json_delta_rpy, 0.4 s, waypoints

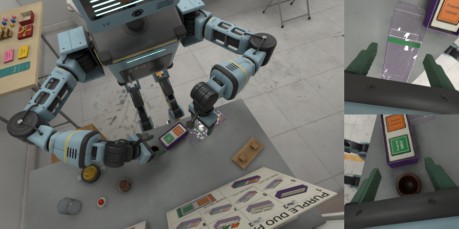R 474 -95 56, -20 66 -72, 96 28 -1, 76. L 481 108 71, 0 -1 -100, -96 -29 0, 80. Camera 807 -90 785, -51 13 -85, 38 92 -9

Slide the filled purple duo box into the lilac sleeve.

{"right": {"position": {"x": -4.0, "y": 22.9, "z": -26.9}}, "left": {"position": {"x": -3.6, "y": 1.7, "z": -45.3}, "rotation": {"roll": 0.0, "pitch": 0.1, "yaw": 0.1}}}
